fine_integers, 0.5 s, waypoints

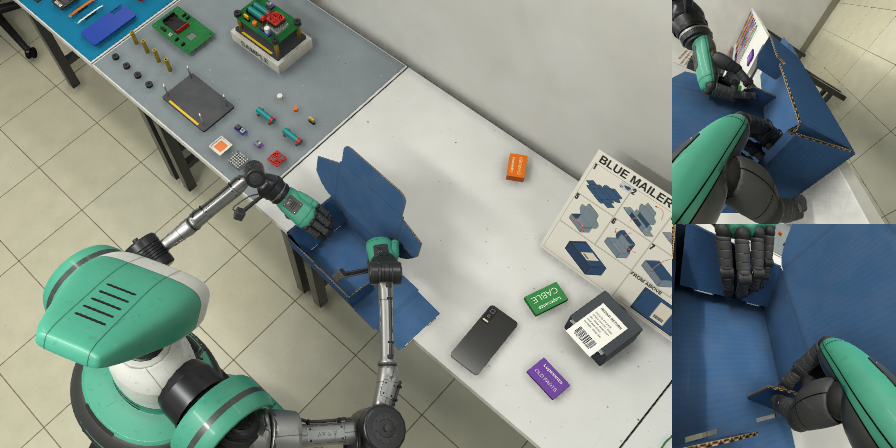R 577 -89 54, 5 1 -100, 65 76 4, 0, tips 16 41 123, 17 52 125, 6 45 63, -10 43 56, -22 41 50. L 555 112 33, 33 -14 -93, 3 99 -13, 57, tips 15 -13 124, 21 -85 125, 4 -86 125, -12 -82 121, -28 -83 109. Base. Camera 21 -651 1699, 30 38 -87, 69 -72 -7
57732,-8852,5354,10811,29008,415,0,1591,4126,12314,1655,5244,12486,649,4471,6265,-975,4300,5605,-2155,4150,5030,55483,11237,3276,124,27991,-1966,5706,1505,-1349,12432,2146,-8507,12547,435,-8602,12542,-1204,-8182,12121,-2752,-8288,10948,0,0,0

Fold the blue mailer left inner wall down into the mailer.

57556,-8897,4315,10826,29288,156,0,2937,6849,10900,2354,2255,10783,644,4488,6331,-994,4278,5597,-2143,4162,5061,56371,11084,1999,503,27202,-3344,4195,1512,-2105,12336,2087,-7578,12453,439,-7828,12445,-1201,-7435,12123,-2751,-7634,10925,-6,1,0
